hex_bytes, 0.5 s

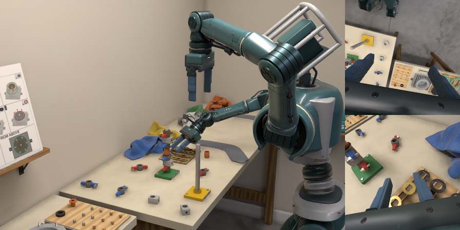R 12 719 1853, -73 57 -38, -46 1 89, 43. L 82 297 1227, 0 100 0, -43 0 -90, 110. Base. Camera 1605, 0 29 96, 100 0 0

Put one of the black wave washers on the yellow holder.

75AB2C7E26A88148E29AD800800800800800800000800800800
